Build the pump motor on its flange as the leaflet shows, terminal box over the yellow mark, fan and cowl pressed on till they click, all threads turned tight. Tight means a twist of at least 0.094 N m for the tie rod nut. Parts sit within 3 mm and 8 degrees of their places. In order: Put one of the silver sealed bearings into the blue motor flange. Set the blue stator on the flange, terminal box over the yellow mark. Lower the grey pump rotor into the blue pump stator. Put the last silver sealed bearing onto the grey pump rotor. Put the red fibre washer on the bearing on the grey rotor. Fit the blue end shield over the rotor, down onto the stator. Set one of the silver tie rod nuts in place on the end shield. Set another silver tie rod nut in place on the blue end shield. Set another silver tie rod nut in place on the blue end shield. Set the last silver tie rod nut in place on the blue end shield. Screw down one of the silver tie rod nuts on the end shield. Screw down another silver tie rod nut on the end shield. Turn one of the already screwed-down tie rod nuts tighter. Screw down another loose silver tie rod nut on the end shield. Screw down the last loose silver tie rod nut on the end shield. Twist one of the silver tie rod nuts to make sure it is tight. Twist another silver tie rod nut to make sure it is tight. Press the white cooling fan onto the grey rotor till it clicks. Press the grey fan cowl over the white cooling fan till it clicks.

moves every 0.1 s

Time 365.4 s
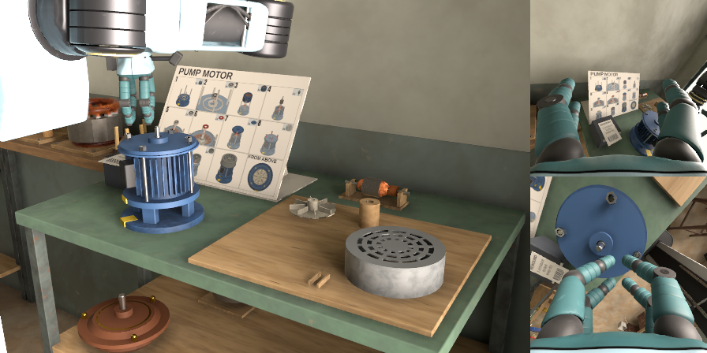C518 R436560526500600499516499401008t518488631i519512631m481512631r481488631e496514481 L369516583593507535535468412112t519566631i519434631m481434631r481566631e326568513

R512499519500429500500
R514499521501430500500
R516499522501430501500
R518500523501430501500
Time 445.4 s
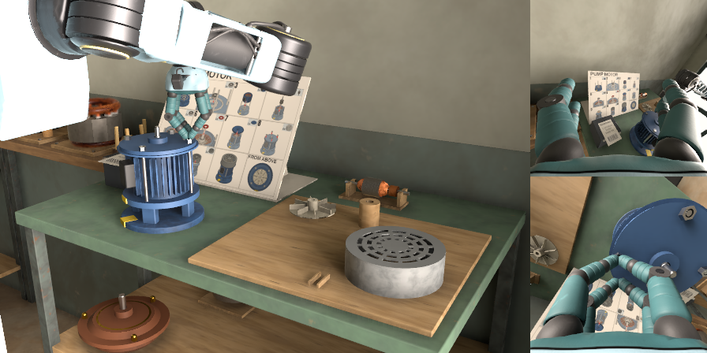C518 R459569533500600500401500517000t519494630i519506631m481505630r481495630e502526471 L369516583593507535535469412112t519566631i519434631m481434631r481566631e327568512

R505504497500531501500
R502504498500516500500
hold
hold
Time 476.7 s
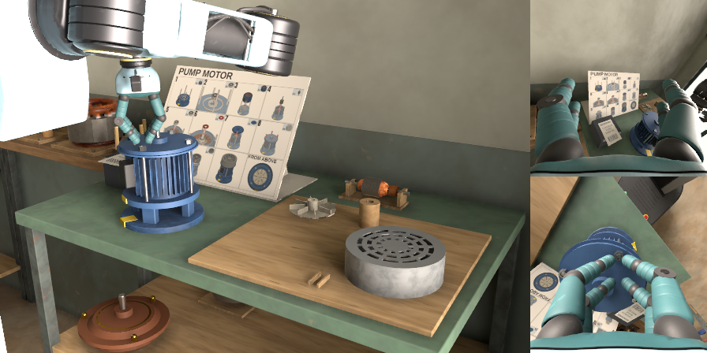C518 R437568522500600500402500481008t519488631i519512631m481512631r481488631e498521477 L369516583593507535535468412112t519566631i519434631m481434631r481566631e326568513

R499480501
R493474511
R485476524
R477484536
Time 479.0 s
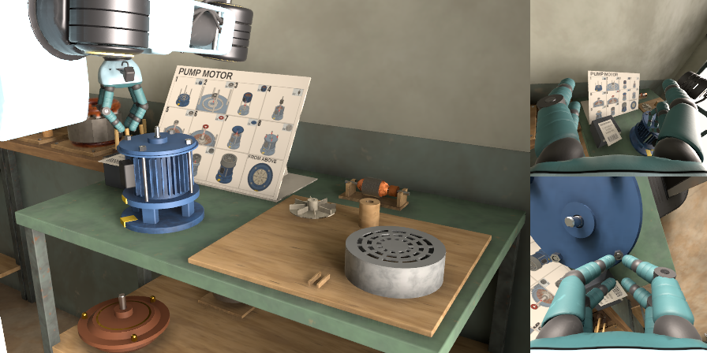C518 R423567542500600500415500447008t519488631i519512631m481512631r481488631e480517491 L369516583593507535535468412112t519566631i519434631m481434631r481566631e326568513

R495504494500453501500
R496505493500453500500
R496505492501453500500
R496505492501456500500
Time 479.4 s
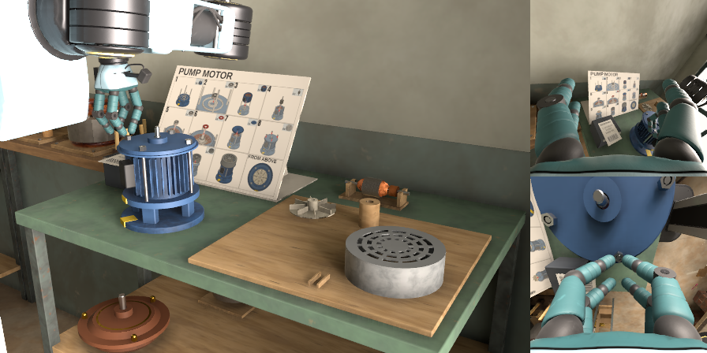C518 R421569540500600500457500410008t519488631i519512631m481512631r481488631e480517491 L369516583593507535535468412112t519566631i519434631m481434631r481566631e326568513

R498503493500469500500
R499501496500484500500
hold
hold
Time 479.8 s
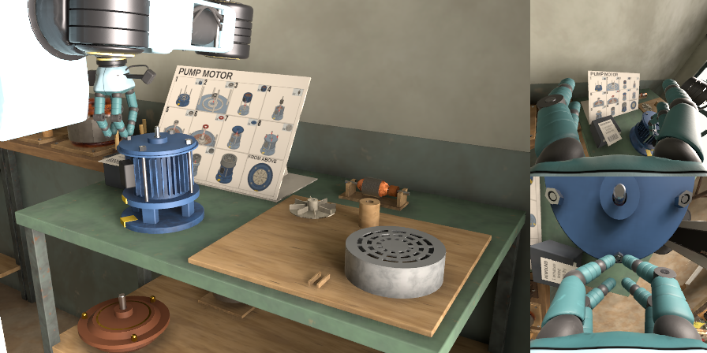C518 R421570539500600500476500403008t519488631i519512631m481512631r481488631e481516491 L369516583593507535535468412112t519566631i519434631m481434631r481566631e326568513

hold
R501501499500503500500t500506500i500495500m500495500r500505500
R501502499500507500500
R501504501500514500500t500504500i500495500m500494500r500505500
R501506501500518500500t500502499i500498499m500498499r500501499
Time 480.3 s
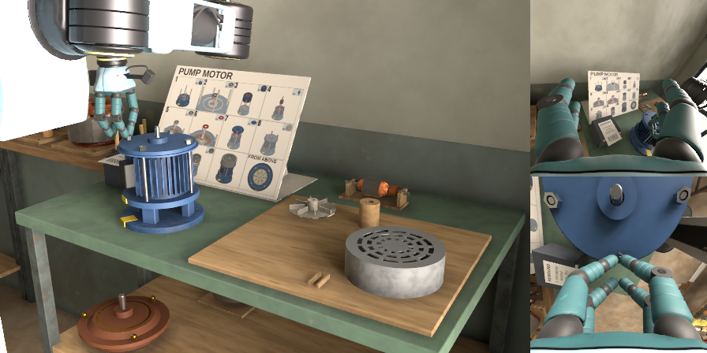C518 R421570539500600500469500405001t519492632i519509632m481507631r481492631e481517491 L369516583593507535535468412112t519566631i519434631m481434631r481566631e326568513

R501506501500515500500t500512494i500484492m500485492r500515492
R501506499500509501500t500521489i500471482m500472482r500528483
R501506499t500525485i500465475m500466474r500534475
hold
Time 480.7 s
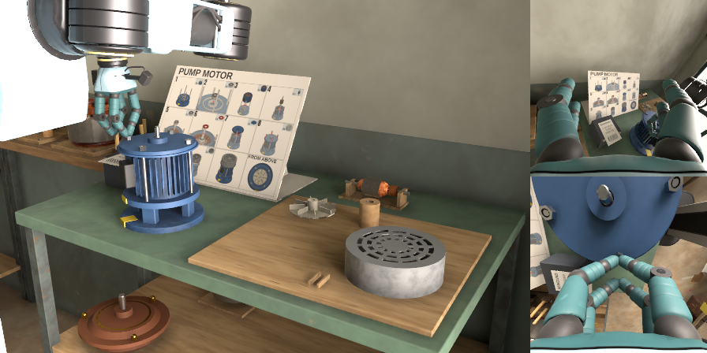C518 R421570540501600500457500410000t518494630i519507630m481505630r481495630e480517491 L369516583593507535535468412112t519566631i519434631m481434631r481566631e326568513

hold
R501506499500508501500
R502505500500515501500
R502505500500515501500
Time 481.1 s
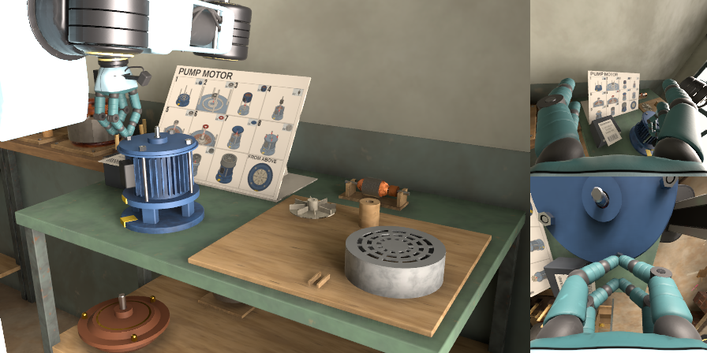C518 R422570540501600500449500414000t518494630i519507630m481505630r481495630e480517491 L369516583593507535535468412112t519566631i519434631m481434631r481566631e326568513

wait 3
R500504499i500466475m500467475r500532476
R500503499t501518490i500473483m500475483r500525484
R500500498t501505497i500490495m500492495r500508495
R500497498t501496501i500503501m500506501r500495501
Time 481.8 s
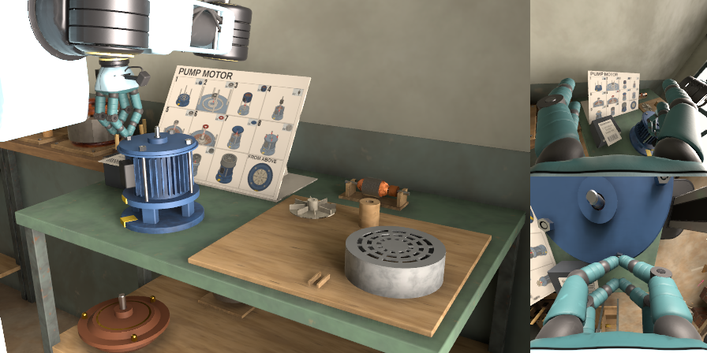C518 R422570540500600500445500417000t517493630i519507630m481505630r481495630e480517491 L369516583593507535535468412112t519566631i519434631m481434631r481566631e326568513

R500494498t501494501i500506501m500507501r500493501
R501492498
R501493498i500504501
Ri500501500
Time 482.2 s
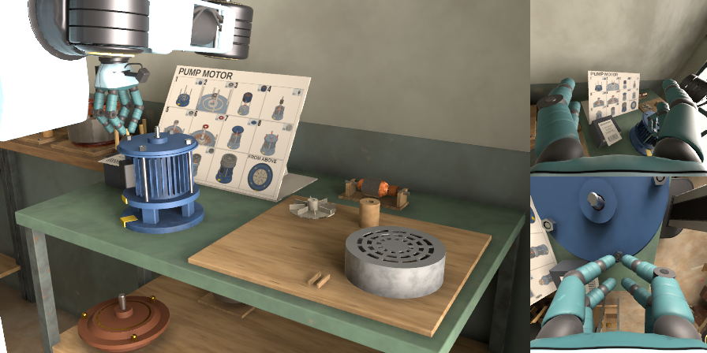C518 R422568540500600500444500417008t518488631i519512631m481512631r481488631e481516491 L369516583593507535535468412112t519566631i519434631m481434631r481566631e326568513

hold
hold
R500500499
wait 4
R500490499
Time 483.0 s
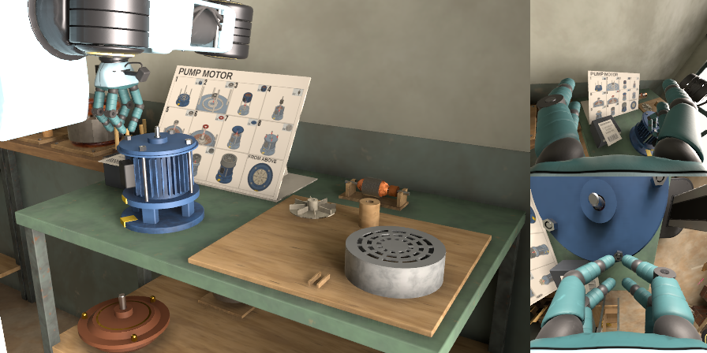C518 R422568540500600500444500417008t518487631i519512631m481512631r481488631e481516491 L369516583593507535535468412112t519566631i519434631m481434631r481566631e326568513

R502480500
R513475506
R526477513
R539485521
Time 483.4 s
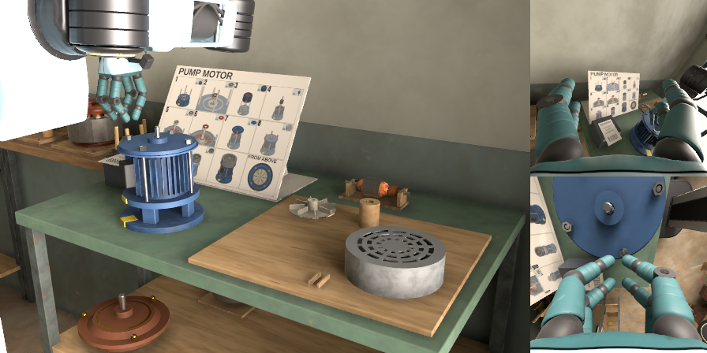C518 R425561543500600500444500417008t518487631i519512631m481512631r481488631e482513491 L369516583593507535535468412112t519566631i519434631m481434631r481566631e326568513

R545493525
R542504523
R534511518t500501500
R521517510
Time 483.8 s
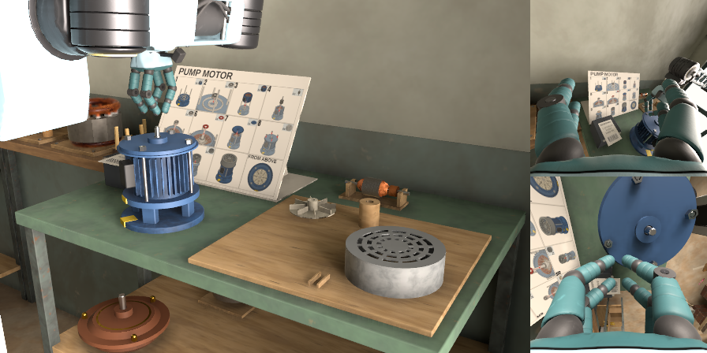C518 R439561551499600499444499417008t518488631i519512631m481512631r481488631e485512490 L369516583593507535535468412112t519566631i519434631m481434631r481566631e326568513

R510519504
R503514500
hold
hold
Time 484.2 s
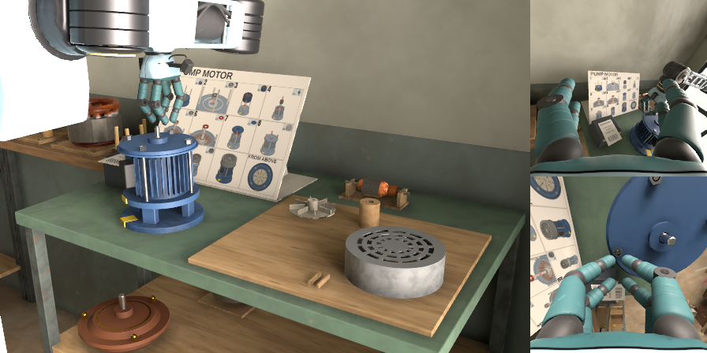C518 R442566553500600500444500417007t518488631i519512631m481512631r481488631e485514489 L369516583593507535535468412112t519566631i519434631m481434631r481566631e326568513

hold
hold
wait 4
R502504499500504500500
R504507500500508500500
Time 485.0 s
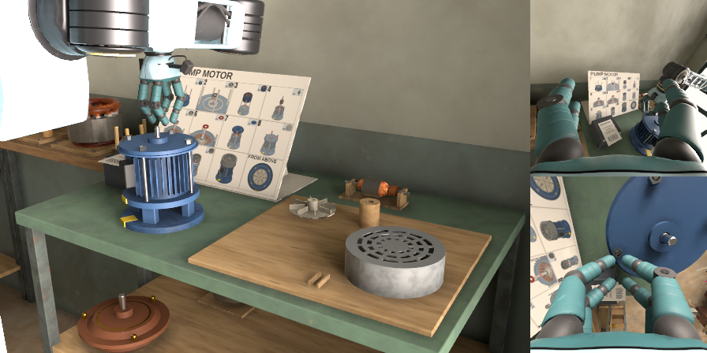C518 R442567553500600500442500418007t518488631i519512631m481512631r481488631e485514489 L369516583593507535535468412112t519566631i519434631m481434631r481566631e326568513

R504510500500511500500
R503510500500511500500
R502507499500508500500
hold
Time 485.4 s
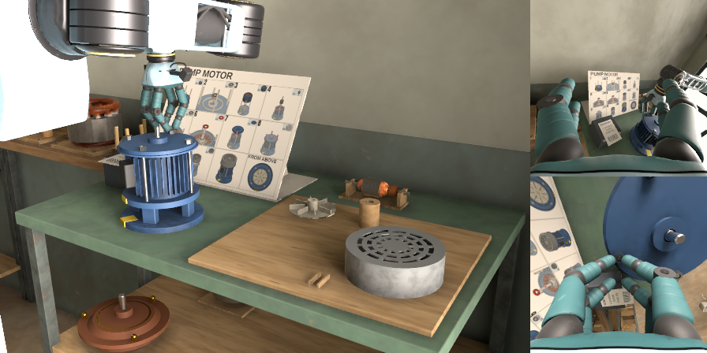C518 R443570553500600500433500426007t518488631i519512631m481512631r481488631e485516489 L369516583593507535535468412112t519566631i519434631m481434631r481566631e326568513

hold
hold
R500500499501503500500t500506500i500495500m500495500r500504500
R501502500501507500500
R502504500500514500500t500501500i500500501m500495500r500504500
